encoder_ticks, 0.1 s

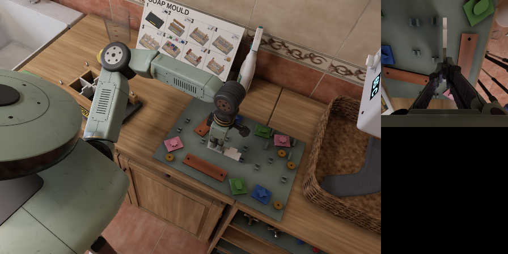R joints -32 112 73 115 63 94 -7, 570 -210 84, 1 0 -100, -99 -16 -1, 5. Torso joints 603. Base. Camera 71 -371 911, 50 27 -82, 56 -82 7
1683,3323,2882,3361,2767,3122,1970,5,603,0,0,2048

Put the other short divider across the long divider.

1580,3338,2825,3399,2722,3144,1919,0,603,0,0,2048
